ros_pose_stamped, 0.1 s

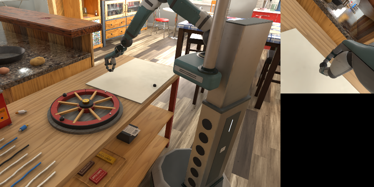R 592 316 69, 0 0 -100, 87 49 0, 6, tips 15 31 124, 16 61 126, 6 44 65. Base. Camera -560 927 617, 69 -53 -49, -58 -81 5
pose: {position: {x: 0.5916, y: 0.3158, z: 0.0691}, orientation: {x: 0.505, y: 0.863, z: 0.002, w: 0.001}}
gripper: {position: 0.0063}
thumb: {thumb_x: 0.0151, thumb_y: 0.0309, thumb_z: 0.1243}
index: {index_x: 0.0165, index_y: 0.0607, index_z: 0.1258}
middle: {middle_x: 0.0062, middle_y: 0.0437, middle_z: 0.0648}
base: {forward: 0.0000, left: 0.0000, turn_left: 0.000}

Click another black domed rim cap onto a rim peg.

pose: {position: {x: 0.5566, y: 0.3399, z: 0.0949}, orientation: {x: 0.478, y: 0.878, z: 0.002, w: 0.001}}
gripper: {position: 0.0000}
thumb: {thumb_x: 0.0163, thumb_y: 0.0475, thumb_z: 0.1186}
index: {index_x: 0.0185, index_y: 0.0446, index_z: 0.1204}
middle: {middle_x: 0.0062, middle_y: 0.0447, middle_z: 0.0628}
